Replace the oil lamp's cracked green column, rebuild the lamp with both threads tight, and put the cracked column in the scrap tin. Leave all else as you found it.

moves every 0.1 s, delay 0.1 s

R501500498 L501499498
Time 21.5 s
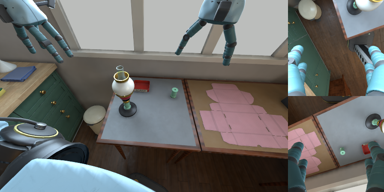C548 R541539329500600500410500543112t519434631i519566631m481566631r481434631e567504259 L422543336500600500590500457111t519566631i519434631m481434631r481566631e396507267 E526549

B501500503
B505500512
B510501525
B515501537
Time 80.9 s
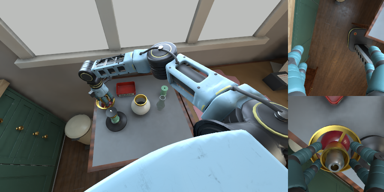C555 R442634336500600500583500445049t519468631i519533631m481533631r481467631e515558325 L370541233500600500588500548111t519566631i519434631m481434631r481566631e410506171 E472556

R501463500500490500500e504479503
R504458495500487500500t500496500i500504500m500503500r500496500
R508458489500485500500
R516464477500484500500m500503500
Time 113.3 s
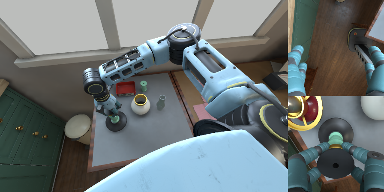C555 R458623311500600500599500484019t518482630i519517629m481518630r481482630e529548332 L370540233500600500588500548111t519566631i519434631m481434631r481566631e410506171 E472556

R502517500i502486494m502485494r502516494
R502516500t500506498i501490496m501489496r501512496
R501510500t500502500i500496499m500496499r500504499
Rt500499500i500501500m500501500r500499500
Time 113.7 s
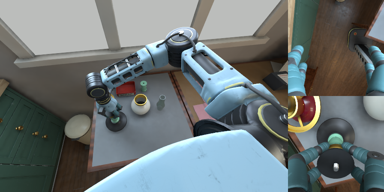C555 R458628311501600500599499484020t518482630i519517629m481518630r481482630e529551332 L370540233500600500588500548111t519566631i519434631m481434631r481566631e410506171 E472556

Rt500497500i500503500m500503500r500497500
Rt500495500i500505500m500505500r500495500
Rt500484500i500516500m500516500r500485500
Rt500484501i500518501m500516500r500484500
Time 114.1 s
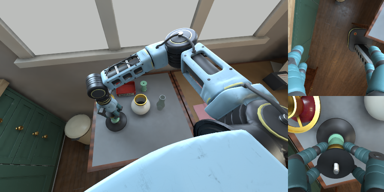C555 R458629312500600500599500484028t519477630i519521630m481522630r481477630e528551332 L370540233500600500588500548111t519566631i519434631m481434631r481566631e410506171 E472556

Rt500490501i500512501m500511501r500489501
Ri500505501
R502494499500501500500
R502483499500502500500e502490502
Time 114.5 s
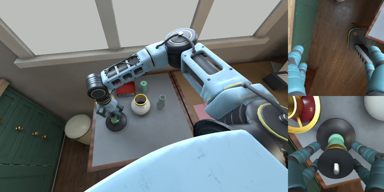C555 R458629312500600500599500484054t519465631i519535631m481535631r481465631e528551332 L370540233500600500588500548111t519566631i519434631m481434631r481566631e410506171 E472556

R502469500500506500500e504483501
R501457500500510500500e505478501
R499455503500513500500e504477500
R495461509500515500500
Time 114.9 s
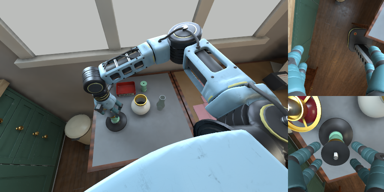C555 R458619312500600500597500477054t519465631i519535631m481535631r481464631e530547332 L370541233500600500588500548111t519566631i519434631m481434631r481566631e410506171 E472556

R487475521500516500500t500502500i500497500m500497500r500503500
R478492535500516500500t500507499i500490498m500490498r500510498
R471507546500516500500t500503499i500496499m500496499r500504499
R467519551500516500500t500508499i500488498m500488498r500512498
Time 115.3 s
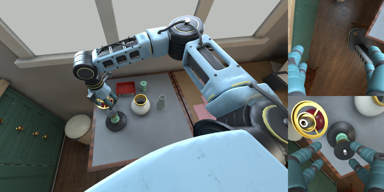C555 R453612319500600500592500460046t519469631i519531631m481531631r481469631e528543332 L370541233500600500588500548111t519566631i519434631m481434631r481566631e410506171 E472556

R470523548500514501500t500498501i500503501m500502501r500498501
R476522539501511501500t500498501m500503501r500497501
R485516527502507501500i500506501e480509491
R493510515
